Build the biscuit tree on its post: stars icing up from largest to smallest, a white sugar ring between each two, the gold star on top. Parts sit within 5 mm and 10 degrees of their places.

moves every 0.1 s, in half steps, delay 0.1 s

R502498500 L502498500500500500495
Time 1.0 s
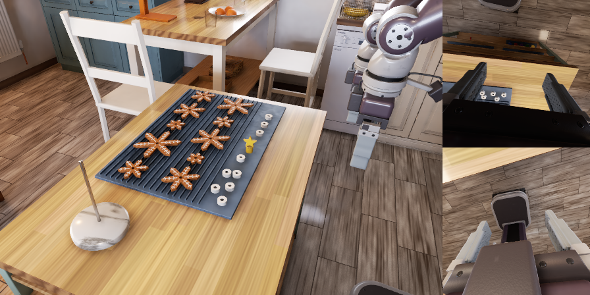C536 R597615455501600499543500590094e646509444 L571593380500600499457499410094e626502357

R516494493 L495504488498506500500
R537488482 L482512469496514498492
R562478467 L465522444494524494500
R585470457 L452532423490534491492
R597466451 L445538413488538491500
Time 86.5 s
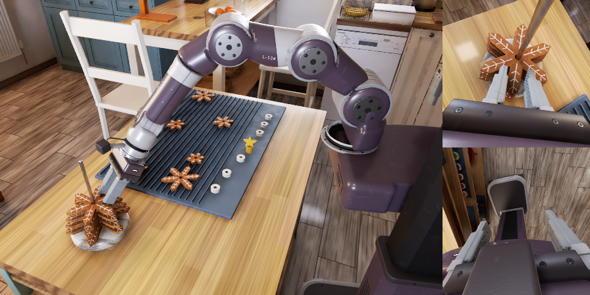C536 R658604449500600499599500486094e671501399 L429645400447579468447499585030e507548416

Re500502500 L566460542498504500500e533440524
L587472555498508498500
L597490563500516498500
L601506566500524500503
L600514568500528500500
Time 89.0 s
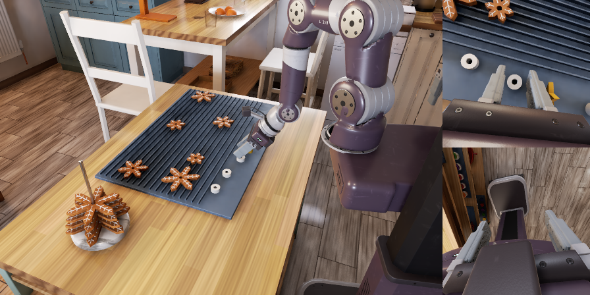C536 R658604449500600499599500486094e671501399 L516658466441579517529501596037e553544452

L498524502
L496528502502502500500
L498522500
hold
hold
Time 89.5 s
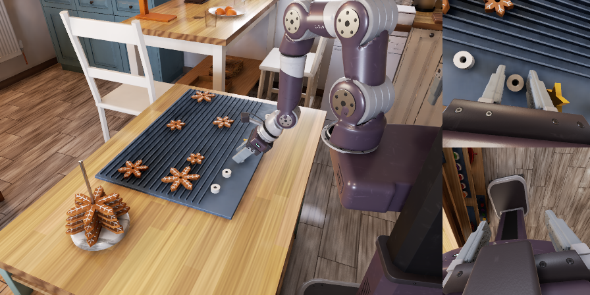C536 R658604449500600499599500486094e671501399 L515664467441579518529500596037e551549454

hold
L502500500500500500488
hold
hold
hold
L498474498500498500496
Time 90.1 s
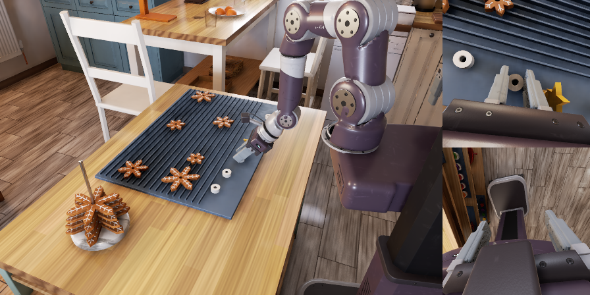C536 R658604449500600499599500486094e671501399 L515664467441579518529500596027e552549454

L492448494
L471430476500492500500
L448428457500484500500
L431430444500478500500
L421436438498476502500
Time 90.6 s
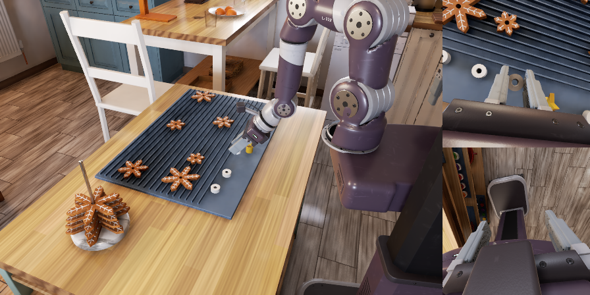C536 R658604449500600499599500486094e671501399 L508650461440579514522499597027e549534443

L419438435498476502500
L419438435498476502500
L421438436498476500500
L421438436500476500500
L421438436500474502500
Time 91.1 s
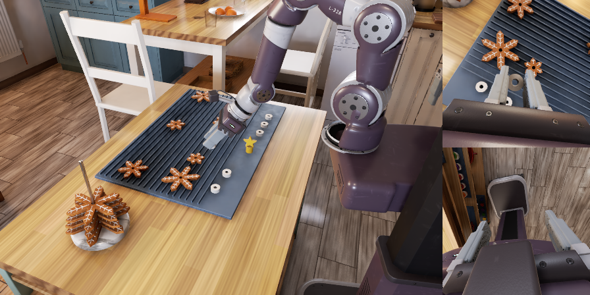C536 R658604449500600499599500486094e671501399 L487634445439579501502500600027e545523430

L421440436498474502500
L421440436498476502500
L421440438500476500500
L421440438500476500500
L421442436498476502500
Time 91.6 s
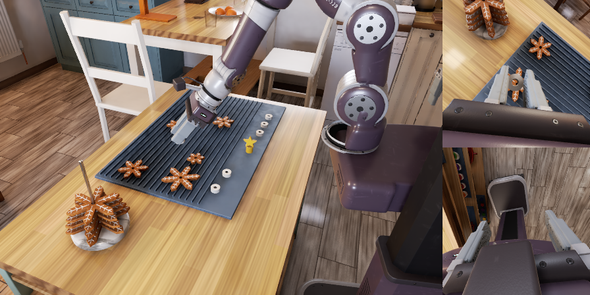C536 R658604449500600499599500486094e671501399 L466619429440579489480499598027e538515423

L420446433498476502500
L418454433500476502500
L414464431500478502500
L412470431500478500500
L412480429498478500500
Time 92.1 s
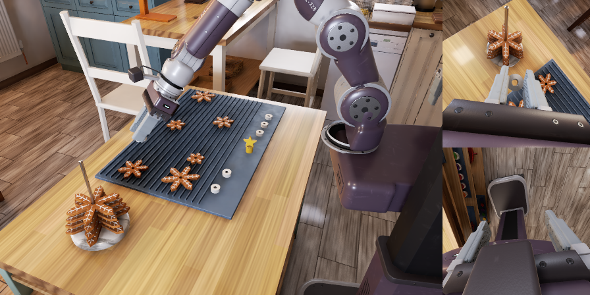C536 R658604449500600499599500486094e671501399 L445608412444579476461500592027e527517418

L414488431498480502500
L429494442500484502500
L448494459500488502500
L471496478
hold
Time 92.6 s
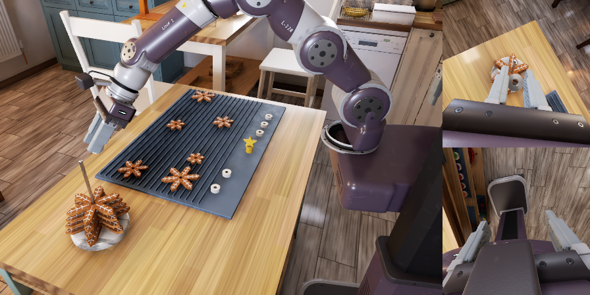C536 R658604449500600499599500486094e671501398 L426606398448579468448500585027e517526414

hold
hold
L492500494
L483502487500498500500
L479504485
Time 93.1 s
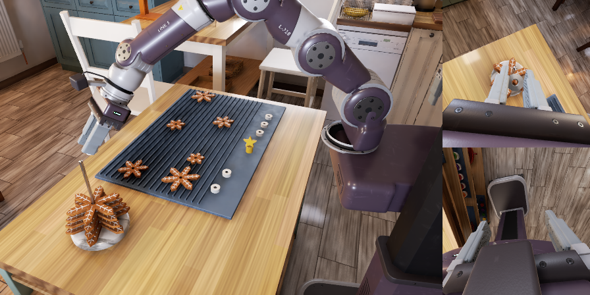C536 R658604449500600499599500486094e671501398 L424606397448579468448500585027e515528413

L479506485
L483506489
L488508491
L494512496
L500516498
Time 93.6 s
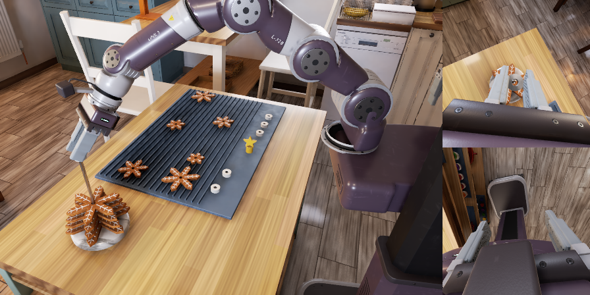C536 R658604449500600499599500486094e671501398 L419609393448579468447500585027e512533412

L502524500
L502534502
L502550502
L502566500
L502584500
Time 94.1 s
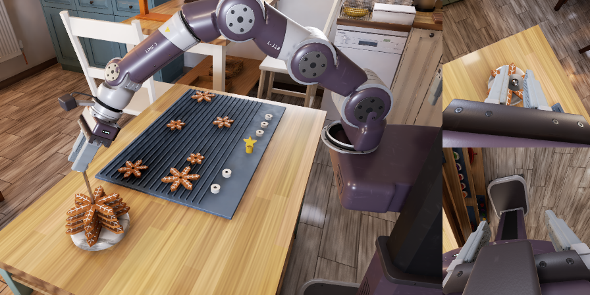C536 R658604449500600499599500486094e671501398 L419619393448579468447500585027e508538412

L502594500
L504586500
L504566500
L502546502
L502532502
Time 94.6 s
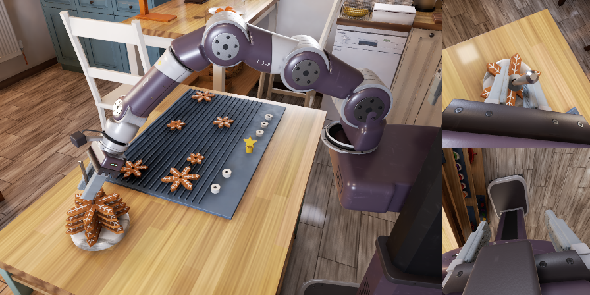C536 R658604449500600499599500486094e671501398 L419640393448579468447500585027e503550412

L502518500
L502508500500500500510
hold
hold
hold
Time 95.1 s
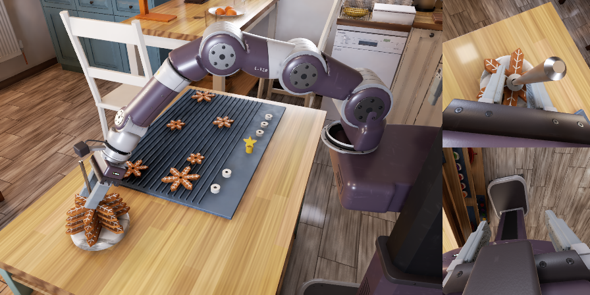C536 R658604449500600499599500486094e671501398 L419644394448579468447500585037e502553412

hold
hold
L519480511
L541464524
L566460542500502502500
L585474557500506500497
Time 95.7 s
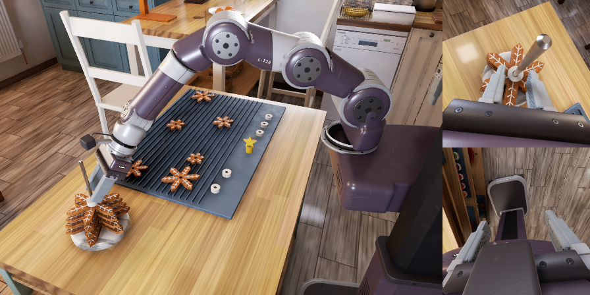C536 R658604449500600499599500486094e671501398 L426639398447579468448500585037e506544415

L594494567500512500500
L594514571498518498500
L594524571500520498500e536482534
L592526571500520500496e532484534
Re500498502 L594526573500522500500e536492536
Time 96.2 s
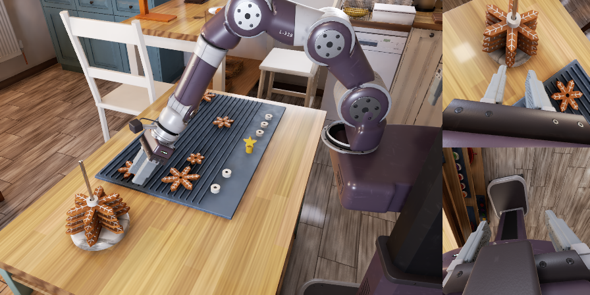C536 R658604449500600499599500486094e671502398 L450641415443578476461500592030e517536423

L594526573500522498500
L594526573500522498500
L592526573500522498500
L590528573502522500500
L582534567502520500500
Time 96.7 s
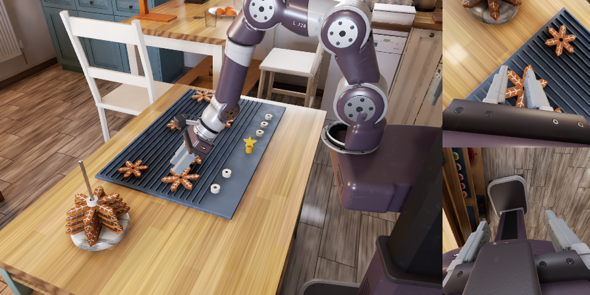C536 R658604449500600499599500486094e671501399 L473648434439578487479500598030e527537434

L548542545500514498500
L511548521500508498500
L494534506
hold
hold
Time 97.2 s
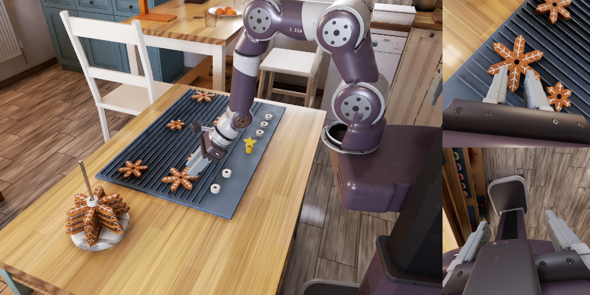C536 R657604449500600499599500486094e671501399 L478657440439579491486500599030e526544439

hold
hold
hold
hold
L500498498
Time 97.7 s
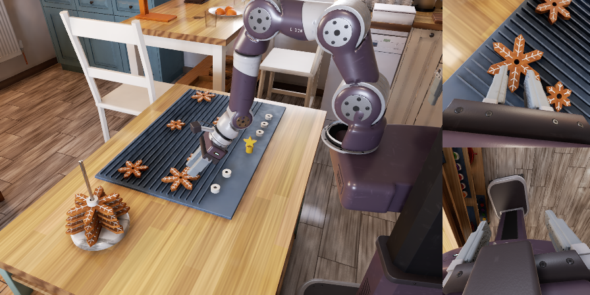C536 R658604449500600499599500486094e671501399 L478657440439579491486500599030e526544439

hold
hold
hold
L500512500
L498524498
L498528498
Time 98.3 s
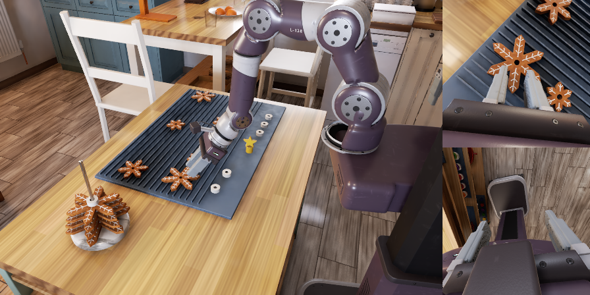C536 R658604449500600499599500486094e671501399 L478659440439579491486500599030e525546439

L500520498
L500510500
L502502498
hold
L502498500500500500487
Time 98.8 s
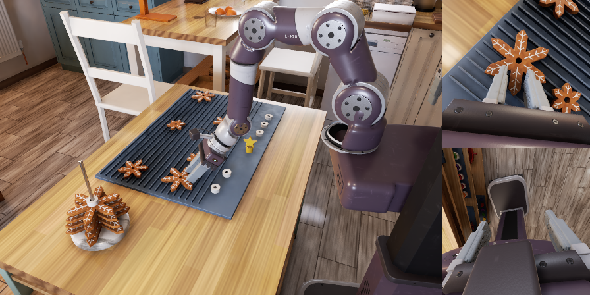C536 R658604449500600499599500486094e671501399 L478663440439579491486500599030e524549439

hold
L500498500
hold
L502498500500500500497
L502498500500500500497
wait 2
L500474498502500500496
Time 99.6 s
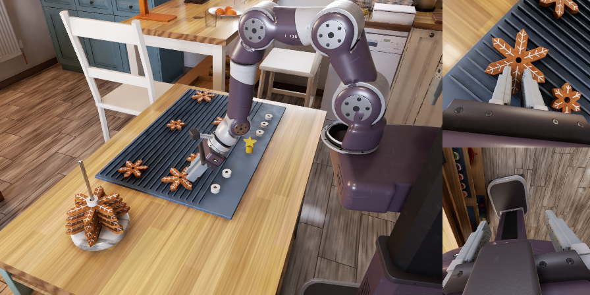C536 R658604449500600499599500486094e671501399 L477663440439579491486500599020e524549440

L496448496
L485422489500496500500
L471410480498490502500
L457406474500486500500
L450406469500484500500
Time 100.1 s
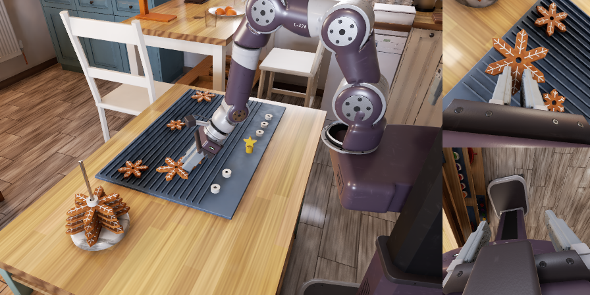C536 R658604449500600499599500486094e671501399 L473646437439579489482500598019e528533434

L448406467500484500500
L448406467500484500500
L446406467500484500500
L444410467498484500500
L438418463498484500500
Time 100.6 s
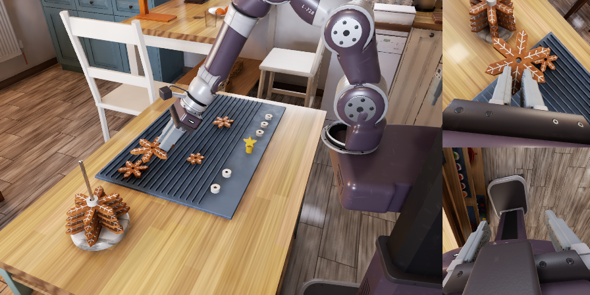C536 R658604449500600499599500486094e671501399 L459623429442579481468499595019e530519427

L428426458500482502500
L420440454500482502500
L415454451500484500500
L411472449500486500500
L411484449498486502500
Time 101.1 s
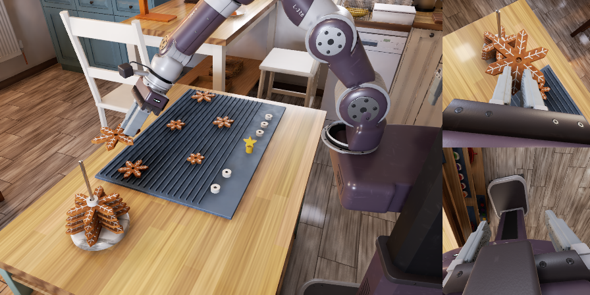C536 R658604449500600499599500486094e671501399 L438607417446580472454500589019e523521422

L426492456498488502500
L446494467500492502500
L471496482
hold
hold
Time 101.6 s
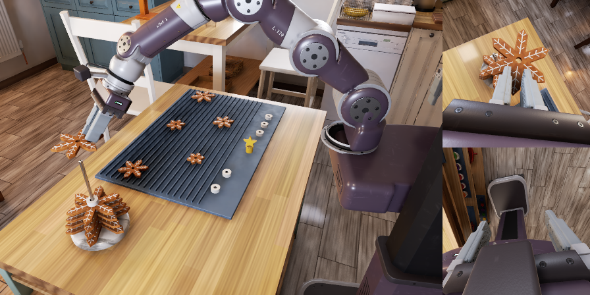C536 R658604449500600499599500486094e671501399 L423607409448579468448500585019e515529420

hold
hold
hold
L507498488
L511500477
L514502471
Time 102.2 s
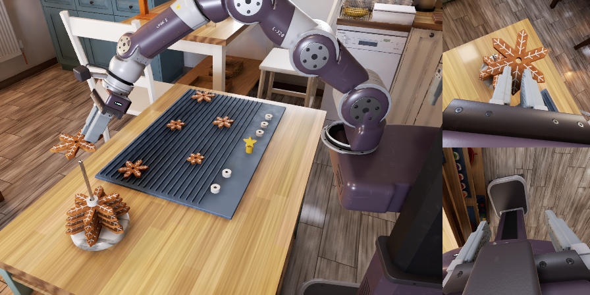C536 R658604449500600499599500486094e671501399 L423607407448579468448500585019e515529418

L516504469
L514504469498498500500
L514504471
L511506479
L509508484
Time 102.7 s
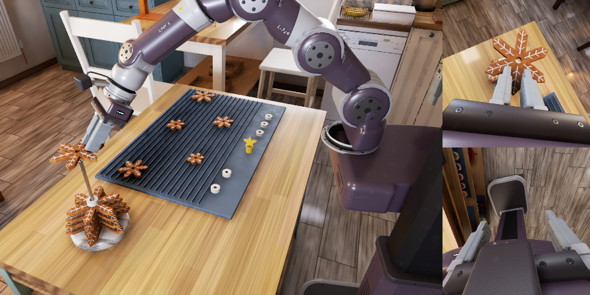C536 R658604449500600499599500486094e671501399 L427608400448579467447500585019e516527415

L504510492
L502516498
L502524502
L502534502
L502554500
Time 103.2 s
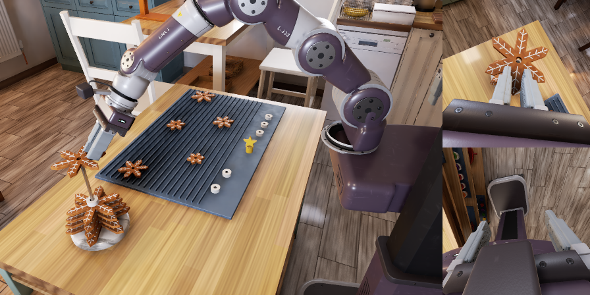C536 R658604449500600499599500486094e671501399 L427612398448579467447500585020e515529415

L500568498
L502584498500500502500
L502592498
L502580498
L500554500
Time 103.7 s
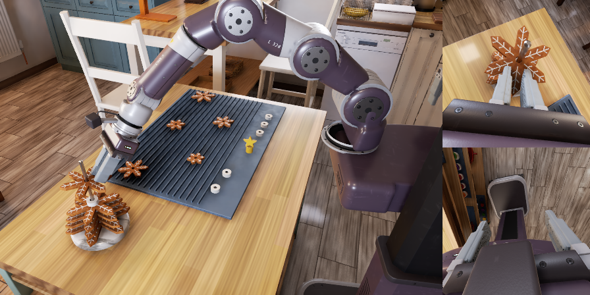C536 R658604449500600499599500486094e671501399 L427633398448579467447500585019e507541415

L502532498
L502520498
L502512498
L500506498500500500510
hold
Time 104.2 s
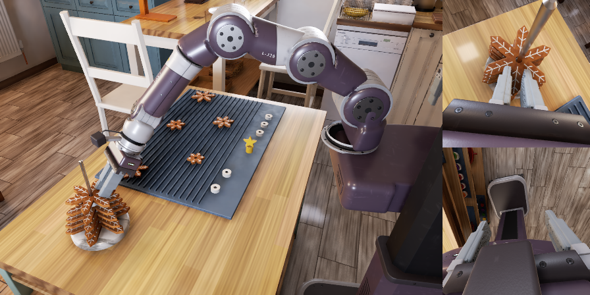C536 R658604449500600499599500486094e671501399 L427641398448579468447500585020e506545415

hold
hold
hold
hold
hold
hold
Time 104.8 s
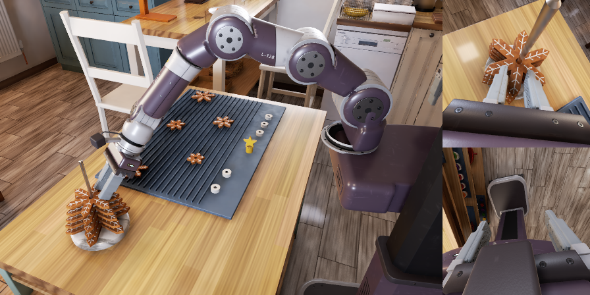C536 R658604449500600499599500486094e671501399 L427641398448579468447500585030e506546415

L504498502
hold
hold
hold
L519480511
L539464522
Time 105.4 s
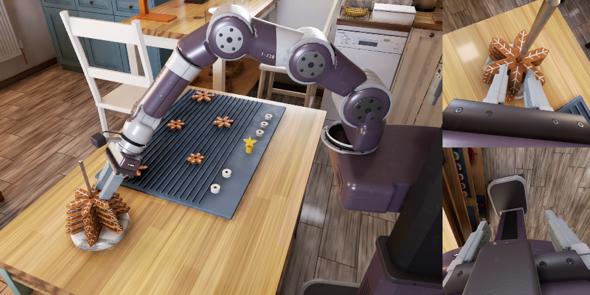C536 R658604449500600499599500486094e671501399 L428640399448579468447500585030e507544416

L566460540500504500500
L587474551500506500500
L597494555500514500500
L599512556500520500503e545470522
L601522554500524498500
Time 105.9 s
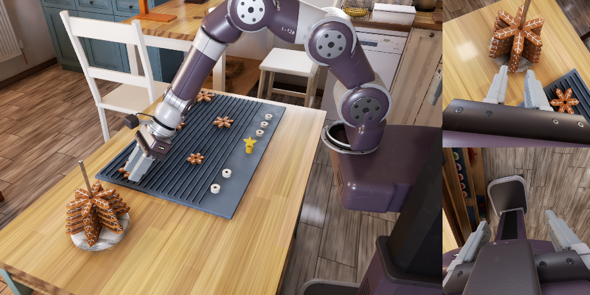C536 R658604449500600499599500486094e671501399 L449636411444578473455500590030e519532421

L601526556500524498505
L603526556500526500500
L605526556500526500500
L603524556500526498500
L601524556500526498503
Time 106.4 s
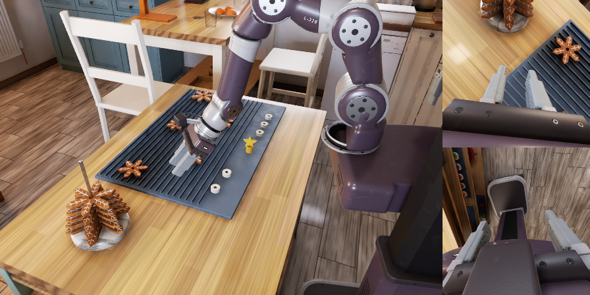C536 R658604449500600499599500486094e671501399 L475642425440578485476500597035e530531427

L603526556500526498500
L603526556500526498500
L603524556502526500500e534514544
L601526556502526500500e535520550
Re500502498 L585536555500526498500e542532542
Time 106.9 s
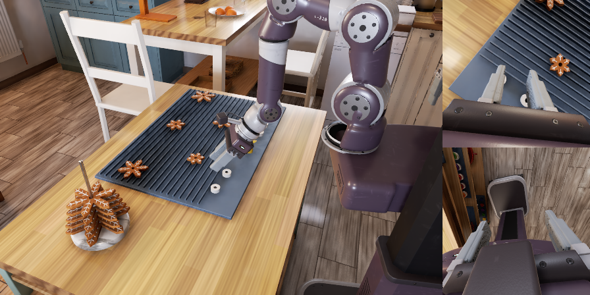C536 R658604449500600499599500486094e671501399 L501649439438578499499500600038e540534438

Re500500498 L559544551500524498500e540544530
Re500496502 L516542535502516500500e518544509
Re500496502 L481536517e494536494
L476522505500502498500e486520491
Le494506496
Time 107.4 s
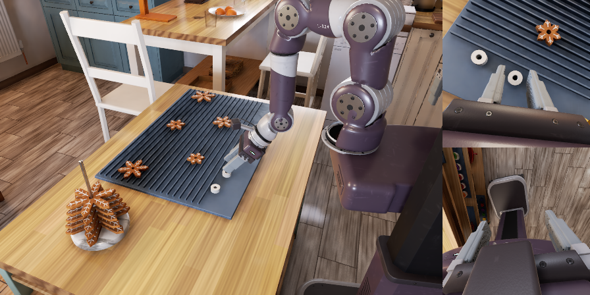C536 R658604449500600499599500486094e671501399 L505659447439579506510500599038e543544441

hold
hold
L498510502
L494524502
L494526502
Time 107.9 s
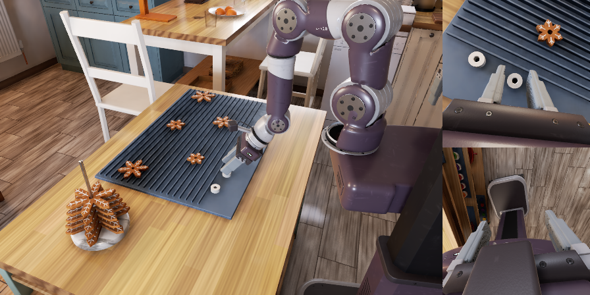C536 R658604449500600499599500486094e671501399 L504661447439579506510500599038e542546442

L498520500
L500510500
hold
L502498498
L502498498500500500488
